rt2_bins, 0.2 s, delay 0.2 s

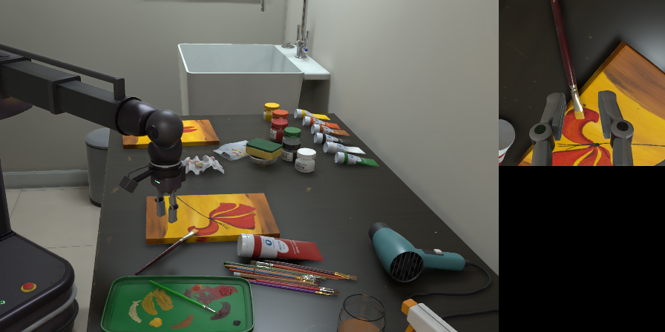R 904 -37 91, 1 0 -100, -99 14 -1, 26. Camera 1590 -787 666, -49 77 -41, 83 56 5

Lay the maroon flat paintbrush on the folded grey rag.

0 129 125 128 128 128 130 161
